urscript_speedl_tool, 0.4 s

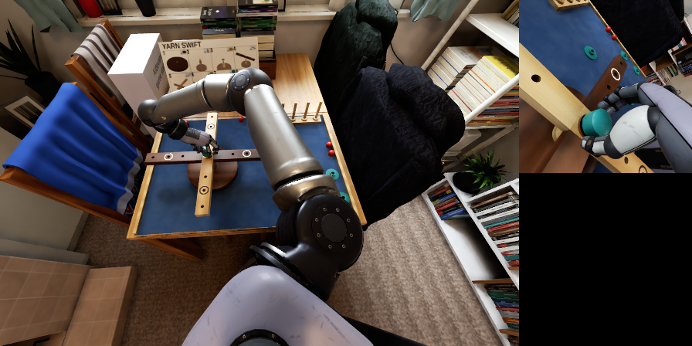R -186 527 404, -1 100 0, 100 1 -1, 40, tips 13 13 104, 20 65 105, 5 66 105, -8 34 55. Base. Head -52 59. Camera 666, 0 86 51, 100 0 0

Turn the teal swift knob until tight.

speedl(in_tool([0.001, 0.000, 0.000, 0.00, -0.01, -2.07]), a=5)
rq_move(128)
set_thumb([0.000, 0.000, 0.000])
set_index([0.000, 0.000, 0.000])
set_middle([0.000, 0.000, 0.000])
set_ring([0.000, 0.000, 0.000])
set_base([0.000, 0.000, 0.000])
set_head([0.00, 0.00])
